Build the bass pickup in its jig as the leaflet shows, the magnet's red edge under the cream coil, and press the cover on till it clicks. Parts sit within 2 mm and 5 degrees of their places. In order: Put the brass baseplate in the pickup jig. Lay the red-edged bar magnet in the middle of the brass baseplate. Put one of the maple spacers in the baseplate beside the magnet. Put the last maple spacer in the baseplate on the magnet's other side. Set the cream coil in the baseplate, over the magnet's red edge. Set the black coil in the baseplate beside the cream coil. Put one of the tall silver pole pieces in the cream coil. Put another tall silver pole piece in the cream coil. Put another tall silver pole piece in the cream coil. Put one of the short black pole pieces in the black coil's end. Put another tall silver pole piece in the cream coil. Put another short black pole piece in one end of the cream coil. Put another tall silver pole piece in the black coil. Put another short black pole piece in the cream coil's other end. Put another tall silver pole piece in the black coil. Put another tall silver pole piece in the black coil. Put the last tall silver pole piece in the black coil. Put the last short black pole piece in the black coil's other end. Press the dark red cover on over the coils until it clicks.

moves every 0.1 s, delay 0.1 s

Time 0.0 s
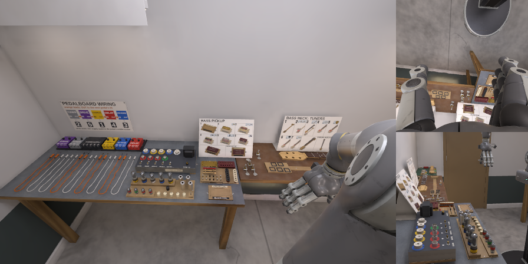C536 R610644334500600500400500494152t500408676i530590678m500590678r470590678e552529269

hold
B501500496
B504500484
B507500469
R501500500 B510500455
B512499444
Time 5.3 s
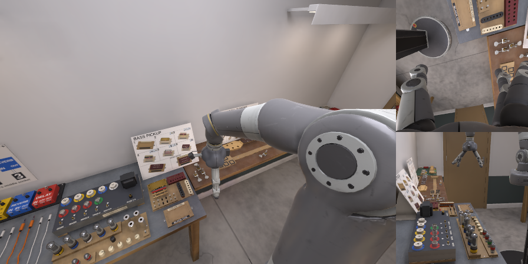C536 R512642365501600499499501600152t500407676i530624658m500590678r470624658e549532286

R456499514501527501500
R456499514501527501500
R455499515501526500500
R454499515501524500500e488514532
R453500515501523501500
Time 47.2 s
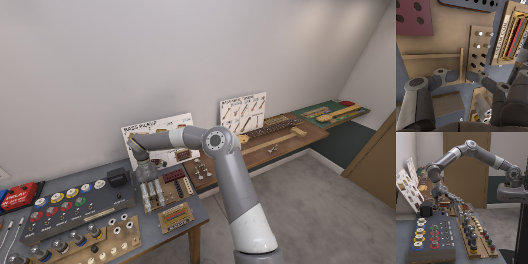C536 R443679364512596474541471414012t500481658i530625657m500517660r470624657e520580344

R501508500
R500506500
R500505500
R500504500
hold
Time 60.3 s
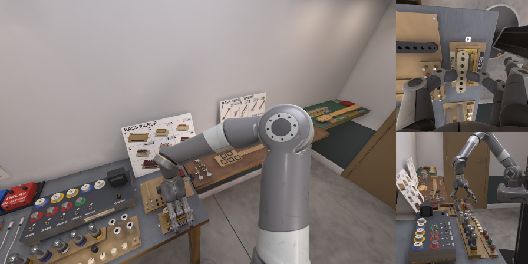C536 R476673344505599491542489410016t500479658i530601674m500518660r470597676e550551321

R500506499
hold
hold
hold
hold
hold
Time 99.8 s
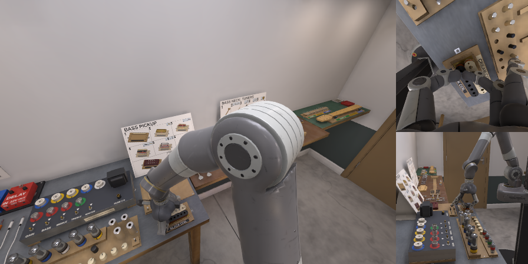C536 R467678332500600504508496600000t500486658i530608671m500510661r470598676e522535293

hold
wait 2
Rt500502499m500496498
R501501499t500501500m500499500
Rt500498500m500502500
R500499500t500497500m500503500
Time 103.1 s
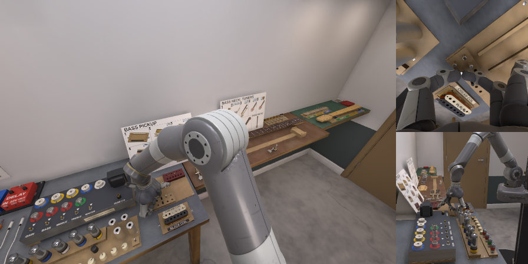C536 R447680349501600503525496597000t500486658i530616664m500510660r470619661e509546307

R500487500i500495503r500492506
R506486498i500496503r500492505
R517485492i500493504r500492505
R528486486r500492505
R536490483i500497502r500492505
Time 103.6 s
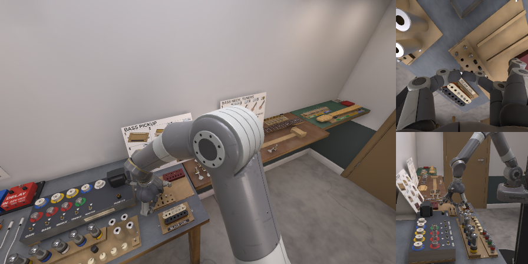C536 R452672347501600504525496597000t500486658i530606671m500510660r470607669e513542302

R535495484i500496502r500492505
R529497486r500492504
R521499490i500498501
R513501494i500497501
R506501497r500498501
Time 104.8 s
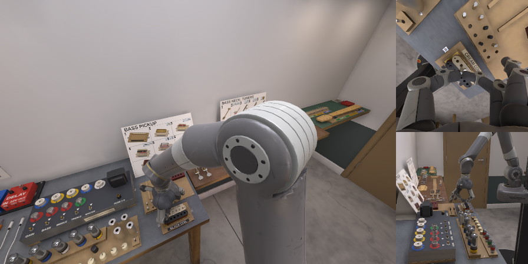C536 R469670339501600503525497597000t500486658i530595676m500510660r470595676e523534291

R500507501
R500506500499500500500
R500505499
R500504500
R500502500
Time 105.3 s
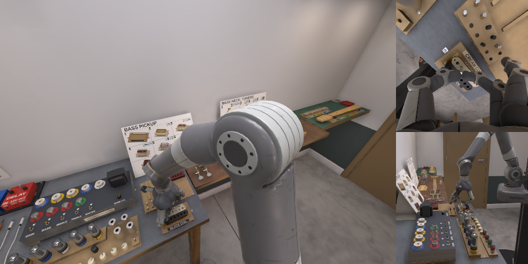C536 R469674339502600500525500597000t500486658i530595676m500510660r470595676e522536294

R500502500e503501503
Re503501503
hold
hold
hold
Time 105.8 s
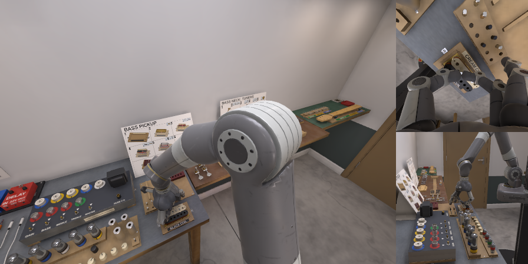C536 R468674339502600500525499597000t500486658i530595676m500510660r470595676e522536295

R501503500
R501506500
R500507500
R500507500
hold
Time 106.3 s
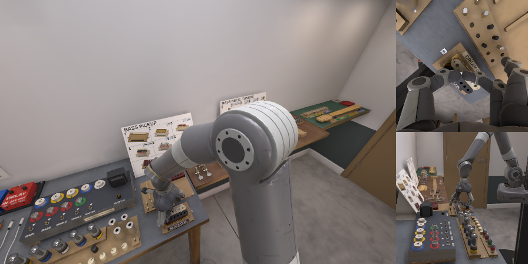C536 R469677339502600500525499597000t500486658i530595676m500510660r470595676e521537297

R500501500
hold
hold
Rt500503498m500496498
R501501500t500501499m500499499
Rt500499500m500501500
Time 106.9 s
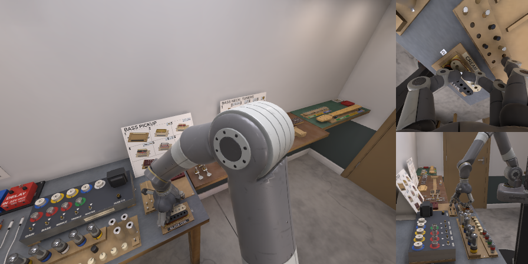C536 R468678339502600500525499597000t500486658i530595676m500510660r470595676e521537298

R500499500t500498500m500502500
R499493501t500496500m500504500
R496490504t500495500i500512494m500506500r500512494
R486493514501500500500i500520489r500517491
R475499523t500498500r500520487
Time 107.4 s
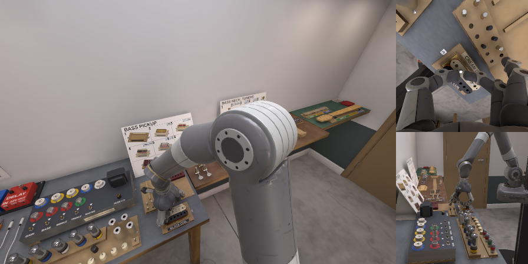C536 R467675341502600501525499597009t500482658i530601673m500514660r470601674e521538298

R469503529501500500500i500514490r500515490
R468505531502500501500i500512491m500501500r500513490
R473507526502500501500r500508493
R479509520r500504496
R488510511i500502498r500504496
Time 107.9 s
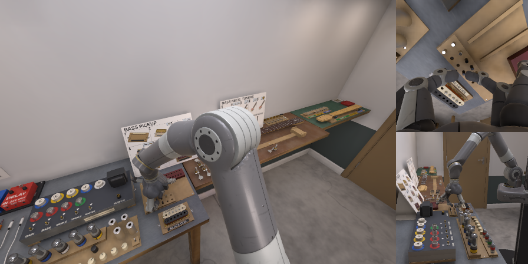C536 R452677355501600502525497597013t500481658i530623659m500517660r470621660e513545308

R496509504r500503497
R500505500
hold
Rr500503497
Rr500506495
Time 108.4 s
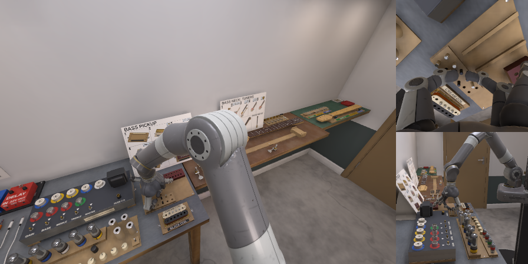C536 R449681358501600503525497597013t500481658i530624657m500517660r470619662e510548312

hold
Rr500505496
Rt500504500m500496500r500503497
Rt500505500m500495500
Rt500505500m500495500
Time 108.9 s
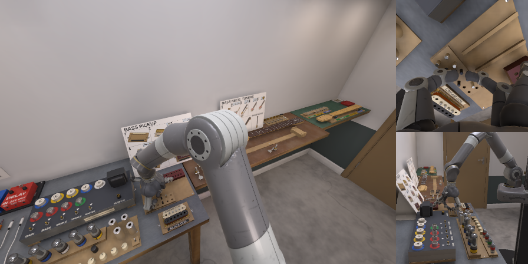C536 R449681358501600503525497597010t500482658i530625657m500515660r470624658e510548312

Rt500504500m500495500
Rt500504500m500495500
Rt500504500m500495500
Rt500500499m500499499
R500501500t500501498i500497503m500496497r500497503
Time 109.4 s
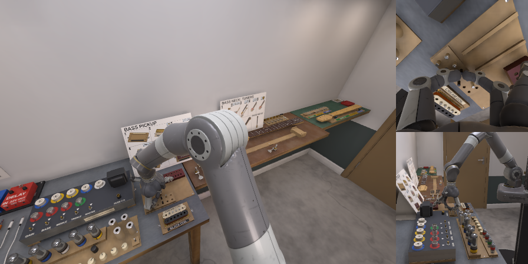C536 R449681358501600503525497597000t500487659i530625657m500510661r470625657e510548312

R500500500t500503497i500493506m500494495r500493506
R500496500t500503498i500493506m500494497r500493506
R500491500t500504498i500492506r500492506
R501488500i500492506r500492506
R502486499i500492506r500492506
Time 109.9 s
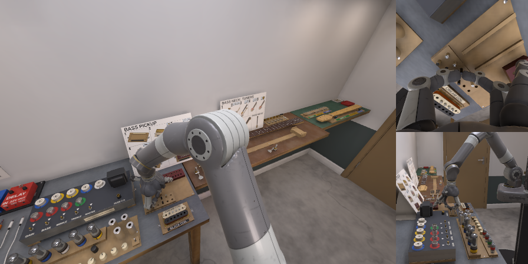C536 R449678358501600503525497597000t500486658i530616664m500510660r470616664e511547310

R510481497500499500500i500492505r500492505
R522478493500497500500i500492505r500492505
R537484487500494500500i500492505r500492505
R547492483500492500500i500492505r500492505
R548496483500491500500i500493504
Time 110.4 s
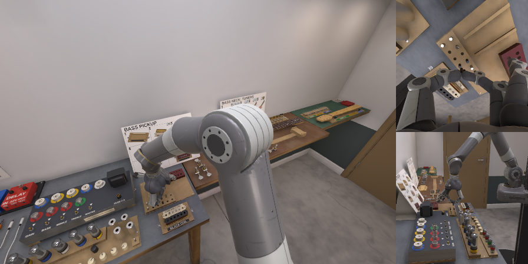C536 R459670355500600504520496598000t500486658i530605671m500510660r470605671e519540302

R544497484500492499500
R537499487499495499500
R529502490
R517506494
R507508497
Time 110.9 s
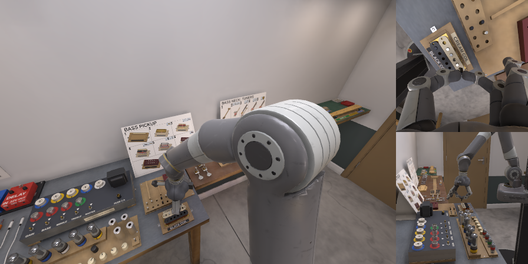C536 R482669346500600504509496600000t500486658i530599675m500510660r470600675e529533289

hold
hold
R500500500500499500500
hold
hold
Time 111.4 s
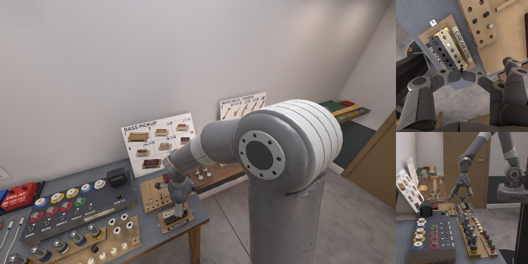C536 R483671346500600504508496600000t500486658i530599675m500510660r470599675e529533290

hold
R500503501498500499500
R500507502497500499500
R500507502
R500505500
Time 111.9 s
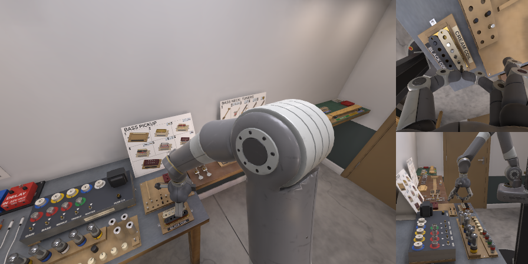C536 R483673346501600501508499600000t500486658i530599675m500510660r470599675e529534293

R500504499
R500504500
R500503500
R501502500
hold
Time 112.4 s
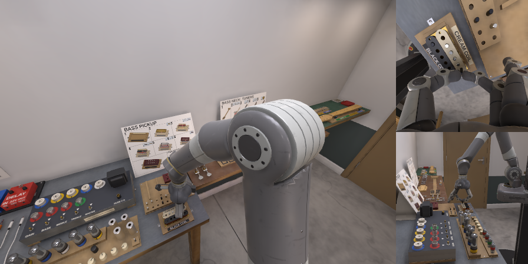C536 R483675346501600501508499600000t500486658i530599675m500510660r470599675e528535295

R500500500
hold
hold
R500503500
R500507500
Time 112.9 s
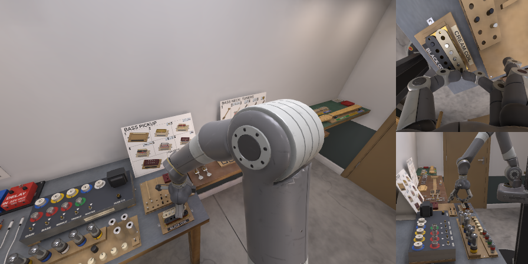C536 R483675346501600501508499600000t500486658i530599675m500510660r470599675e528535295

R500507500
R500505500
R500503500
hold
hold
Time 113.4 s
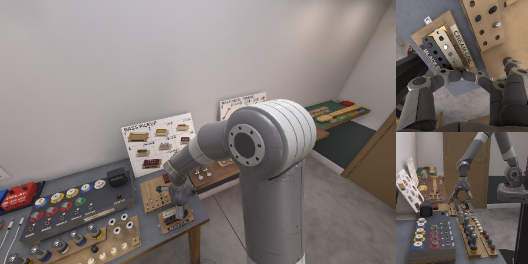C536 R483678346501600501508499600000t500486658i530599675m500510660r470599675e527536297

hold
hold
hold
Rt500502499i500499500m500497498
R500501500t500499500i500499500m500499500
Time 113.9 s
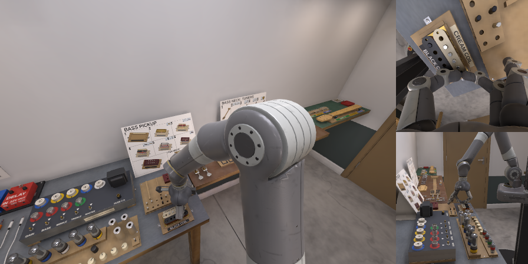C536 R483678346501600501508499600000t500486658i530598675m500510660r470599675e527536297

R500500500t500498500i500501500m500502500
R500498500t500497500i500501500m500503500
R498494501t500494500i500507497m500507500r500506497
R495490504500499500500t500496500i500514491r500514491
R484492512500497500500i500518488r500518488
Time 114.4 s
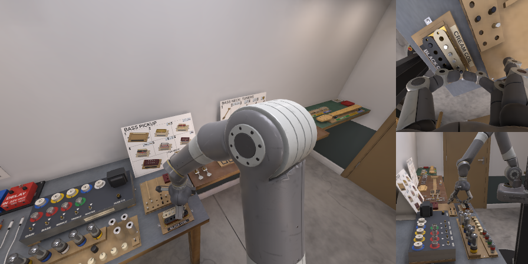C536 R482677347501600501508499600009t500482658i530602673m500514660r470603673e527536296

R472498520500494500500i500516488r500515489
R464502526501491501500i500512490r500511491e489514528
R463504528502490501500i500508494e487516528
R468505524502493501500i500505496r500505496e486516524
R475507518502495501500
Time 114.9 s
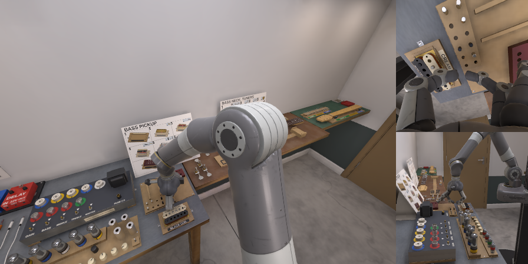C536 R467676358500600502495498600013t500481658i530622659m500517660r470618662e522542307

R486509510r500505496
R495509504r500505496
R500506501r500503497
hold
R501500500500500500500r500502498
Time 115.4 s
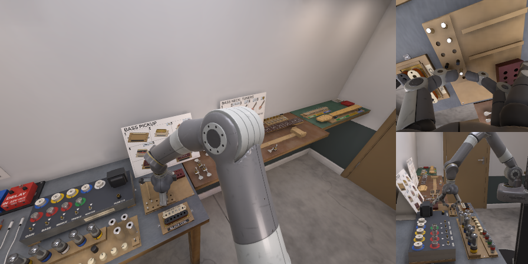C536 R460680363500600504491496599013t500481658i530624657m500517660r470623659e518547313

hold
hold
Rt500505500m500495500r500502498
Rr500502498
Rt500505500m500495500
Rt500504500m500494500
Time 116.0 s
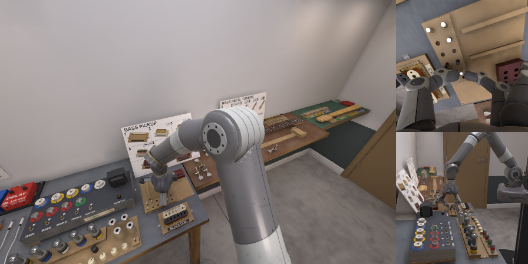C536 R460680363500600504491496599005t500484658i530624657m500513660r470622660e518547313

Rt500504500m500494500
Rt500499499m500499499
Rt500501498i500498501m500497497r500502498
Rt500502497i500494505m500495496r500498501
Ri500493506r500496504
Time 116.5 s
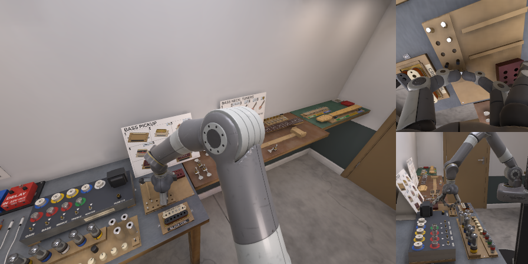C536 R460680363500600504491496599001t500486658i530624658m500510660r470621660e518546313

Rt500504498i500492506r500494505
R500499500i500492506m500495498r500494504
R500495500i500492506r500494504
R500491500i500492505r500494504
R500488500i500492505r500492505
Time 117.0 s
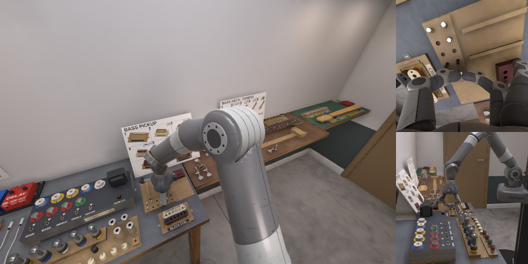C536 R460679363500600504490496599001t500486658i530611667m500510660r470611668e519546312

R501486498500501500500i500492505r500492505
R505481491500505500500i500492505
R512478483500511500500i500492504r500496502
R520484472500518500500
R525492465499523500500
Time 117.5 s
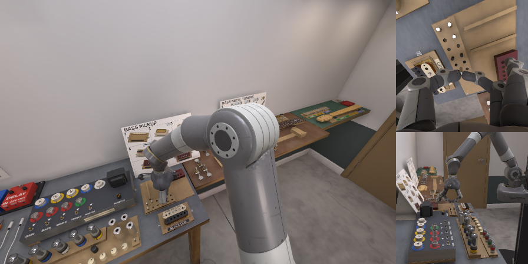C536 R464669358500600504503496600000t500486658i530599675m500510660r470602674e523538301

R525496464499524500500i500497501r500497501
R524497466500522499500
R521499470499516499500r500496501
R517501476499509500500r500496502
R510505487
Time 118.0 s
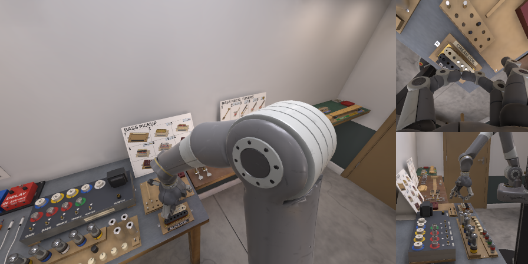C536 R477668340501600504540496592000t500486658i530595676m500510660r470597675e528532284

R504508495
R501506499499500499500
R500502500
hold
hold
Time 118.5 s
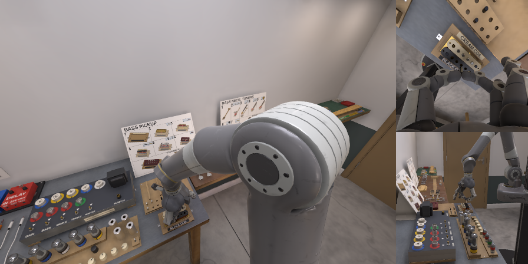C536 R479670337502600503542497591000t500486658i530595676m500510660r470595677e527532285

hold
R500503501
R500506501
R499507501
R500506500
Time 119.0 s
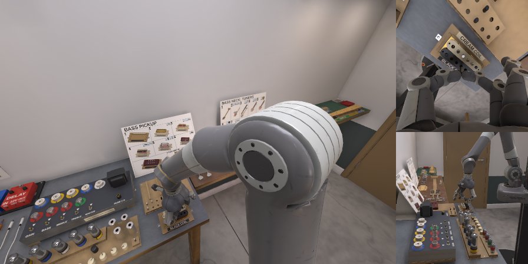C536 R479672337502600503542497591000t500486658i530595676m500510660r470595677e526533287

R500504500
R500503500
R500503500
R500503500
hold
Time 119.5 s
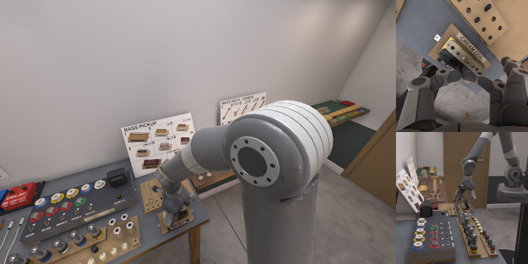C536 R478675337502600503542497591000t500486658i530595676m500510660r470595677e526533288

hold
hold
R500503500
R500506500
R500508500
R500507500
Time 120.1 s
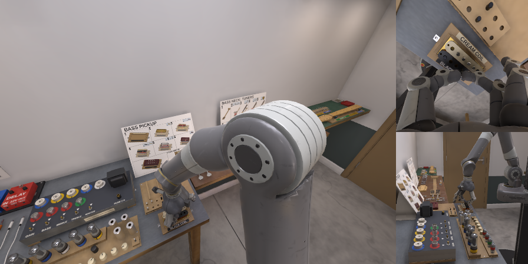C536 R478677337502600503541497591000t500486658i530595676m500510660r470595677e525534290

hold
hold
hold
hold
hold
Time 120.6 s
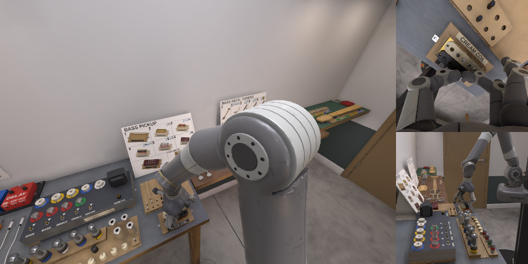C536 R478678337502600503542497591000t500486658i530595676m500510660r470595677e525534291

hold
hold
hold
R501501500t500502499m500497498
Rt500501500m500499500
Rt500499500m500501500
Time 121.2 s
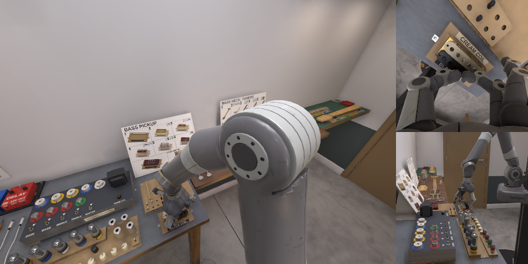C536 R479678337502600503542497591001t500486658i530595676m500510660r470595677e525534291

R499499500t500497500m500503500
R498494501t500495500m500505500
R495489504i500513493m500506500r500514493
R484491513i500517491m500505500r500517491
R472495523t500499500i500517490r500516490
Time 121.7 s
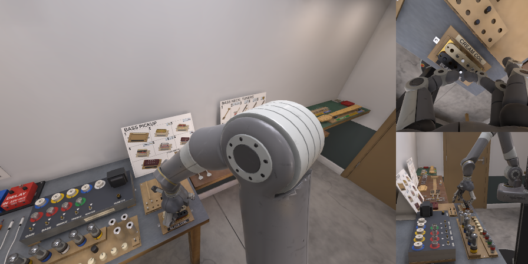C536 R476675339501600503542496591010t500482658i530601673m500515660r470602673e525534290

R464499530500500500500i500515490r500512491
R463502531i500513490r500511491
R471508525i500510492r500511491
R480514517r500508494
R490515508
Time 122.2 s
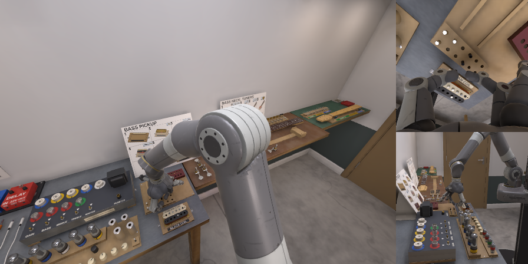C536 R458678354502600503541497591013t500481658i530623658m500517660r470623658e514543305

R497512502
R501506500i500501499
hold
hold
hold
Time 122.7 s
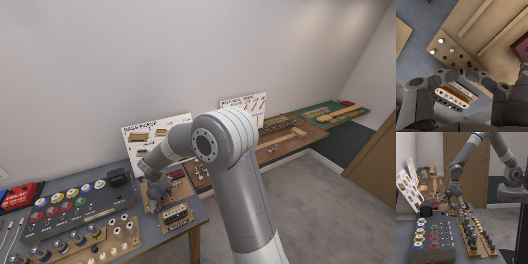C536 R458681354501600503541496591013t500481658i530624657m500517660r470625657e513544307

R500500500
hold
Rt500504500m500496500
Rt500505500m500495500
Rt500505500m500495500
Rt500504500m500495500
Rt500504500m500495500
Rt500504500m500495500
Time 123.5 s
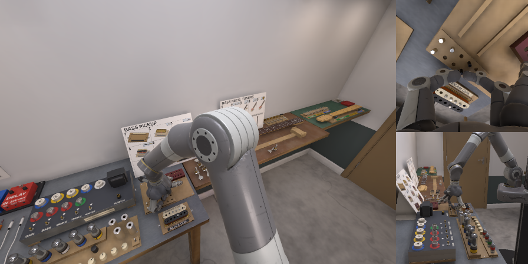C536 R457681354501600503542496591001t500486658i530625657m500511660r470625657e513544307

Rt500500499m500498499
Rt500501498i500496503m500495497r500498502
R500500500t500503497i500493506m500494496r500493506
R500496500i500492506r500491507
R500491500i500492506m500494497r500491507
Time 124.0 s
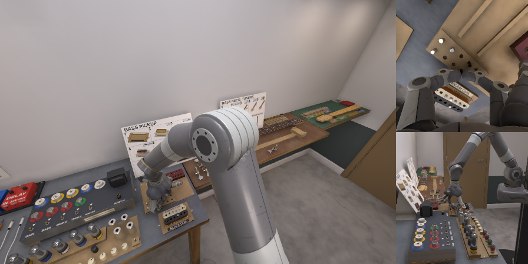C536 R458681354501600503542496591000t500486658i530621660m500510660r470622659e513544307

R500489500i500492506r500492506
R501488499500499500500i500492505r500492505e507496496
R504486492500494500500i500492505r500492505
R507485483500488500500i500492505r500492505
R510488476500483500500i500492504r500492505
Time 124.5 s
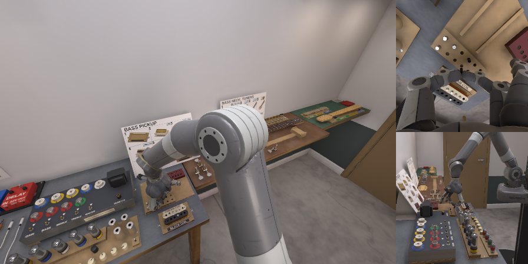C536 R459674352501600504535496593000t500486658i530608669m500510660r470607670e518540301

R512493473500481500500i500492504r500492504
R512496475499484500500i500493504
R509497479499489499500
R506500486i500495503r500496502
R503501491499499500500
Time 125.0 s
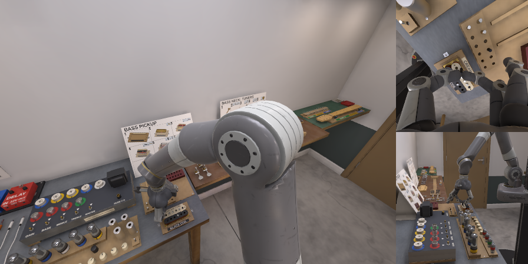C536 R464671339500600504508496600000t500486658i530598675m500510660r470598675e523535293

R502501496
hold
R500500500
hold
hold
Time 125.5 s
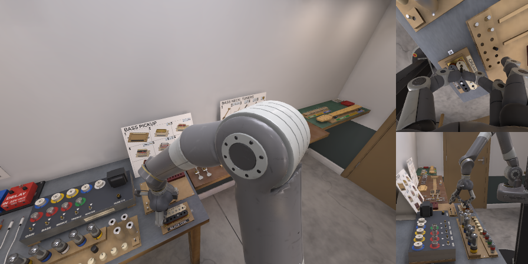C536 R465671338500600503508497600000t500486658i530595676m500510660r470595676e523535292

R500503500
R500506501
R500507501
R500506500
R500505499
